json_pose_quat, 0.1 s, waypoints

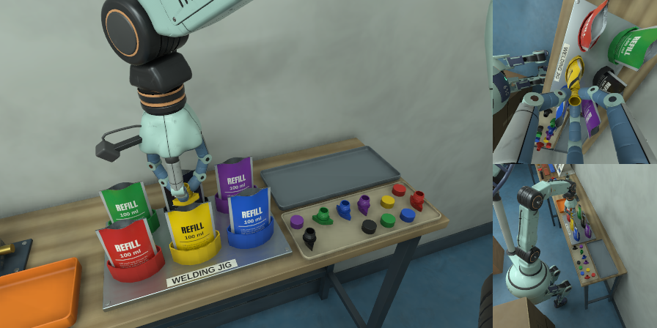R 411 123 180, 0 0 -100, 86 -52 0, 14, tips 0 -15 146, 13 7 146, -14 8 146. Camera 33 278 523, 63 -48 -61, -63 -77 -4
{"arm": {"position": [0.411, 0.123, 0.180], "rotation": [0.000, 0.871, 0.491, -0.001], "gripper": 0.014, "thumb": [0.000, -0.015, 0.146], "index": [0.013, 0.007, 0.146], "middle": [-0.014, 0.008, 0.146]}}

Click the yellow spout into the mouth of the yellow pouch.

{"arm": {"position": [0.411, 0.123, 0.174], "rotation": [-0.004, 0.879, 0.476, 0.001], "gripper": 0.025, "thumb": [0.000, 0.013, 0.128], "index": [-0.022, -0.013, 0.116], "middle": [0.020, -0.012, 0.117]}}
